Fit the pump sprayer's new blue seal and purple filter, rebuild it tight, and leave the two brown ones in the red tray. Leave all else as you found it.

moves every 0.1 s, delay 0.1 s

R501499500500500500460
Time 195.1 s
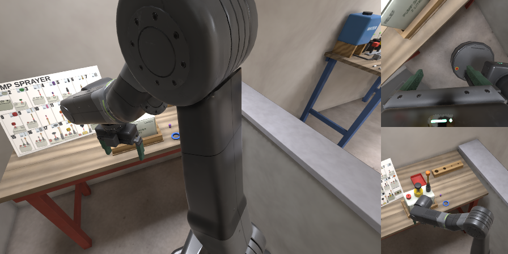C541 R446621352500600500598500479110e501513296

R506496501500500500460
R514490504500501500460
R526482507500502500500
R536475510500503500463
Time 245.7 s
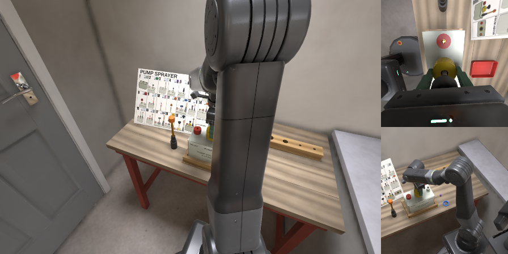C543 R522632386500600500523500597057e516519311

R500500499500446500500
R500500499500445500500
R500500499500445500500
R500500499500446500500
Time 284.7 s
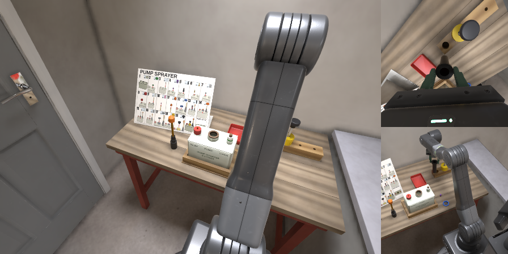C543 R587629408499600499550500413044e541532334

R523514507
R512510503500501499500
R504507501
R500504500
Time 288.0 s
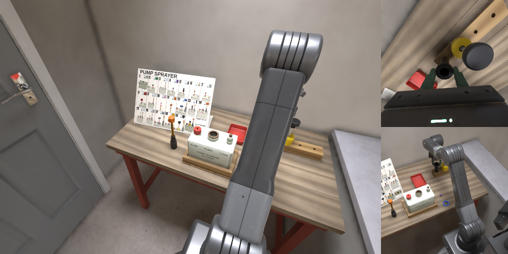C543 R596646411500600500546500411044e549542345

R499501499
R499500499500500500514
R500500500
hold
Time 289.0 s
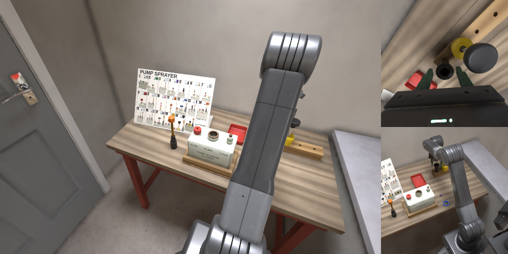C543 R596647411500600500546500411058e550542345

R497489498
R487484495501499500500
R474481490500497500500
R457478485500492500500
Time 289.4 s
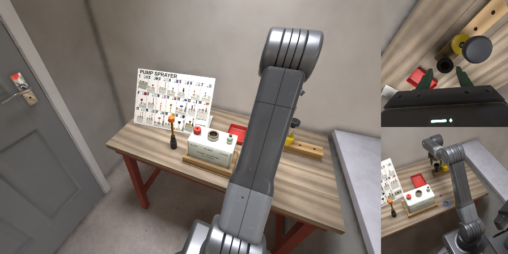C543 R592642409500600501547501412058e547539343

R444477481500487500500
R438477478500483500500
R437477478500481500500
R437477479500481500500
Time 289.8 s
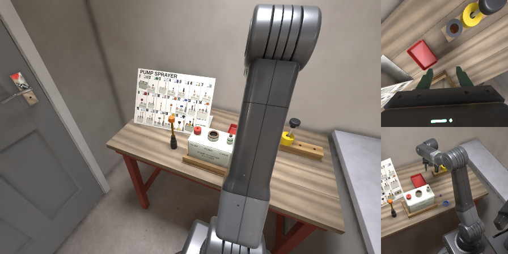C543 R568633401500600501564500423058e535528330

R438477478499481501500
R437480478499480501500
R437485479500481501500
R443497480500484501500
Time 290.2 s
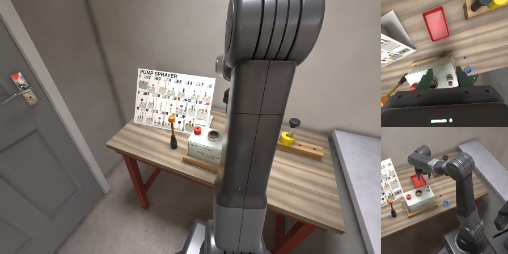C543 R540624392500600501584500446058e523520315

R453511483499487500500
R469524489499492500500
R483529495500496501500
R494521498
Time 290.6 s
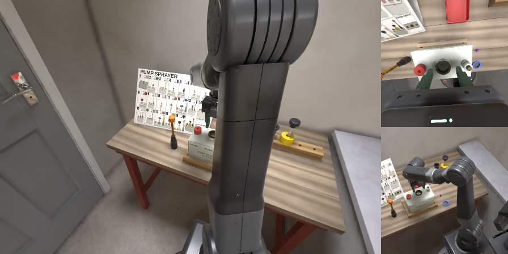C543 R523630386501600500592499460058e517519309

R499510499
R500505499
R500503499
R500502499
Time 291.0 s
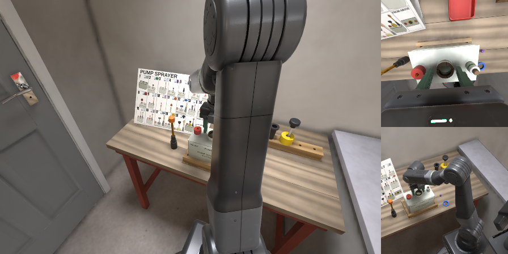C543 R521635386500600500592500461058e516520312

hold
hold
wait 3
R502499500
hold
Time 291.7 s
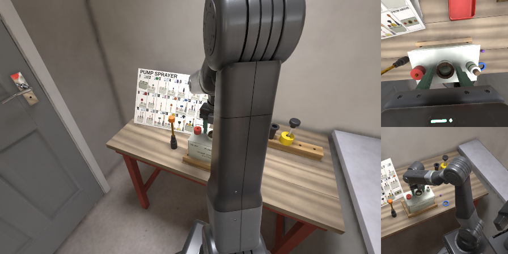C543 R521635386500600500592500461058e516520312

R501500499
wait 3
R500499498500500500460
R500499498500500500460
R500500499500500500460
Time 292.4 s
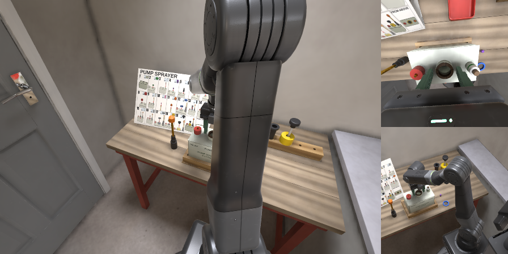C543 R522635385500600500592500461054e516520312

R500500499500500500460
R500498499500500500490
R501492499500500500490
R502486500500500500490
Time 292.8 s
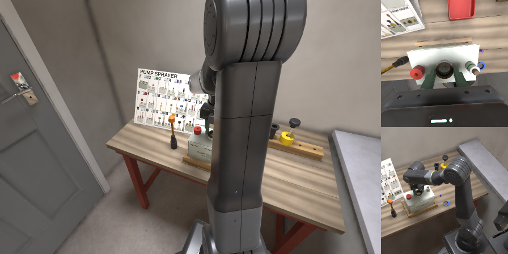C543 R522635385500600500592500461044e516520312

R506483505
R511485512
R521497522
R529511530
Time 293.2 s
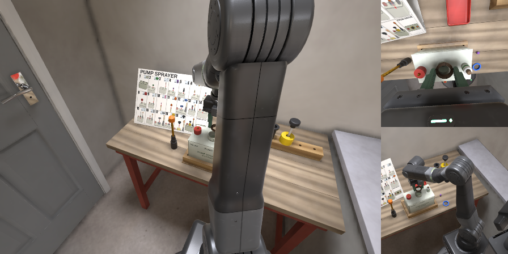C543 R525628389500600500592500461044e517519311

R532520533
R531524533
R531526533
R531526533
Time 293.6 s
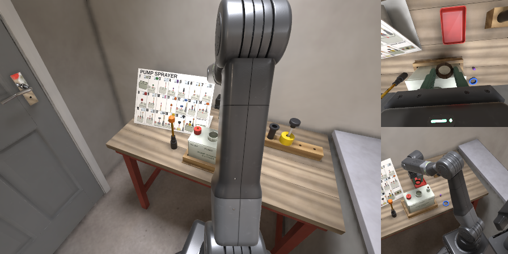C543 R539638404500600499592500461044e521526327

R531525532
R530526532
R528527530
R525527527
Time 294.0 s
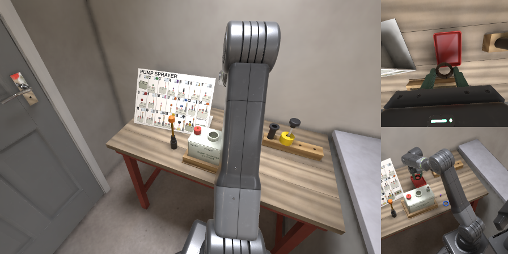C543 R552650419500600499592500461044e528537344

R518523518
R509517509
R504510503
R501505500
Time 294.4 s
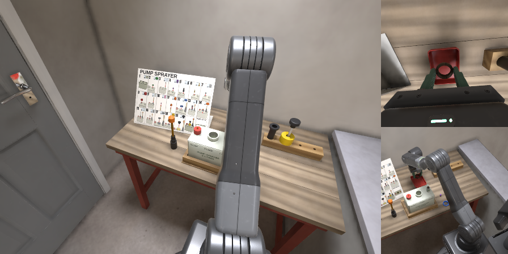C543 R559659425500600500592500461044e532546354

hold
R500500499
hold
hold
hold
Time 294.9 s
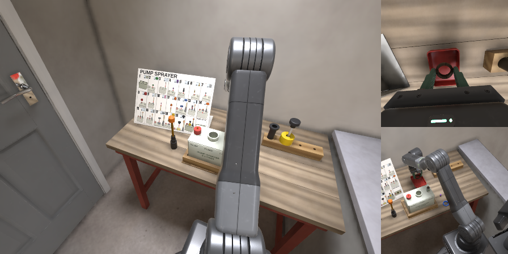C543 R559660426500600500592500461044e532547355

R500506500
R500515501
R500522501
R500524500
R500517499
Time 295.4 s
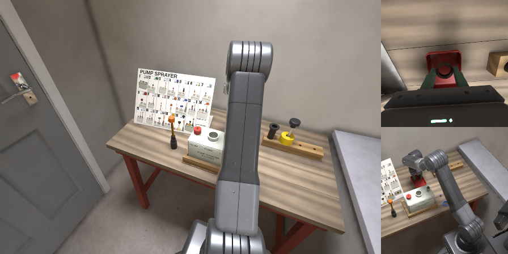C543 R559666426500600500592500461044e533550358

R500508499
hold
R500500499500500500515
R501500499500500500508
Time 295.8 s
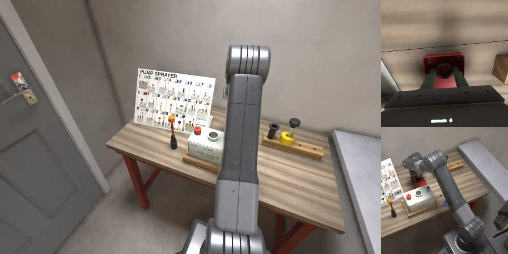C543 R559671426500600500592500461044e533553360

hold
R500500499
hold
hold
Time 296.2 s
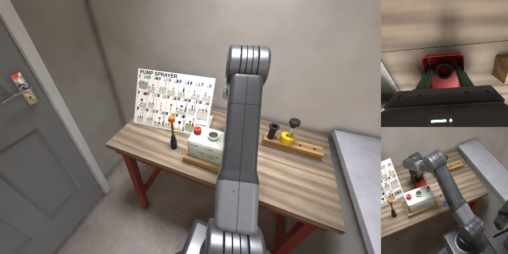C543 R559672426500600500592500461052e533553360

hold
hold
R500487499
R500473499500500500515
R500455498500498500500
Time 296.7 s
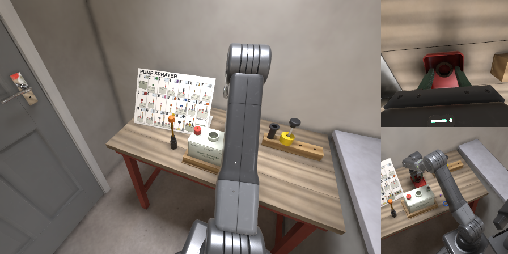C543 R559668426500600500592500461052e533552359

R500443495500496500500
R499441484500493500500
R499448470500490500500
R498461455500488500500
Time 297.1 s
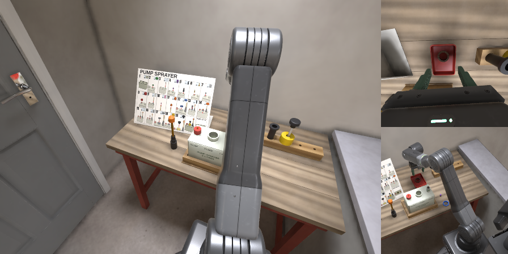C543 R559645421500600500595500469067e531541348

R497474443500487500500
R496487436499486500500
R496495434499486500500
R496500433500486500500
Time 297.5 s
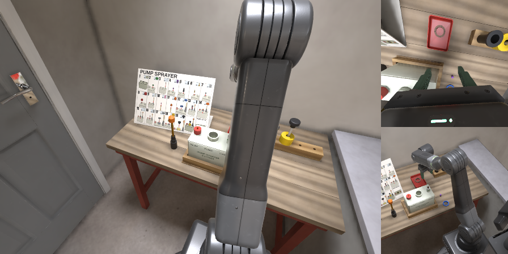C543 R558635397500600500599500489067e529526327

R496503433500486500500
R496508434499486500500
R496516437499486500500
R496530446499486500500
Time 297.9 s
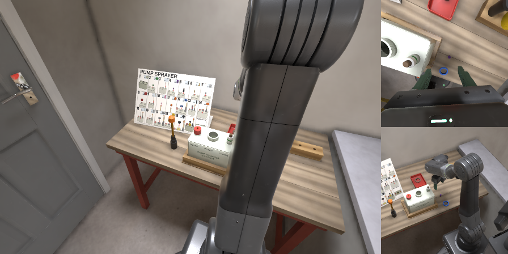C543 R556638368500600501599500510067e527518307

R497542458499488500500
R498549475499491500500
R499549488500493500500
R500538496
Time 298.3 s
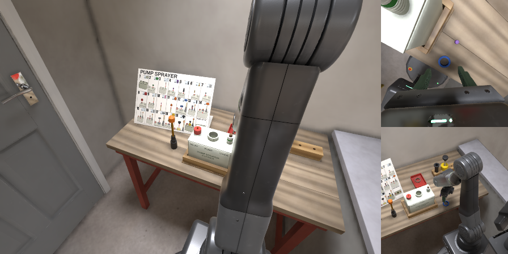C543 R555657353500600500596500527067e528519309

R500524498500499500500
R500512499
R500505500
R500502500
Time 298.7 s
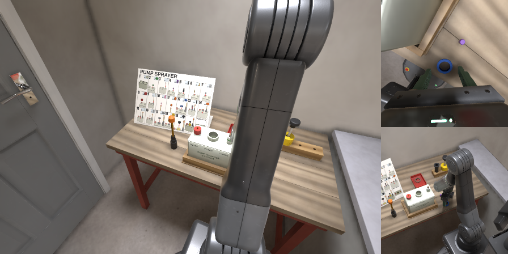C543 R555666352500600500596500529067e531523321

hold
hold
hold
R500507500500495500500
R500513500500491500500
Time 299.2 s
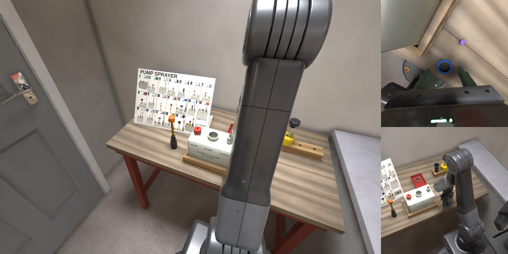C543 R555667352500600500596500529067e531524322

R500511500500494500500
R500506500
R500504500
R500503500
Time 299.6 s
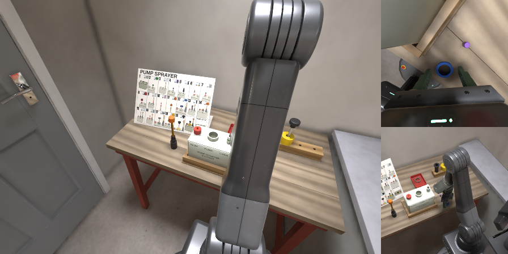C543 R555671352500600500593500537067e533526327

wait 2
R500500499500500500460
R500500499500500500460
R499500499500500500460
hold
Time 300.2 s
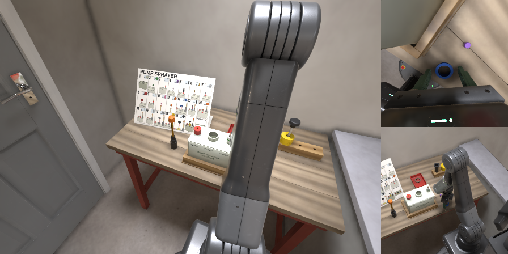C543 R555672352500600500593500537067e533527328

hold
R500500500500500500460
R500500500500500500490
R500499500500500500490
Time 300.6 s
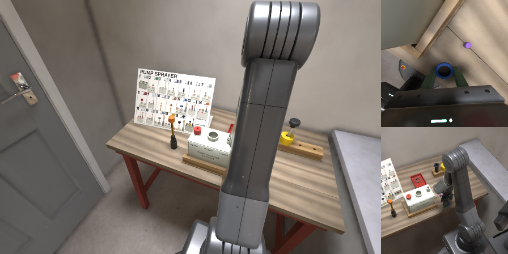C543 R555672352500600500593500537043e533527329

R500499499500500500490
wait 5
R500493500
R500484500
R500469499500502500500
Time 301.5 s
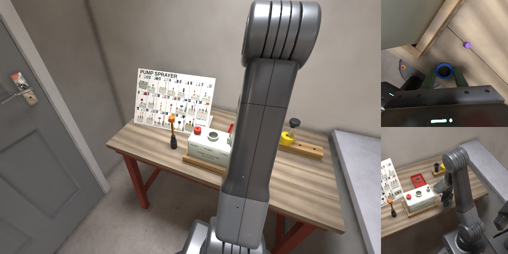C543 R555671352500600500593500537043e532526327

R500455499500505500500
R499448500500510500500
R497447501500515500500
R492448506500517500500
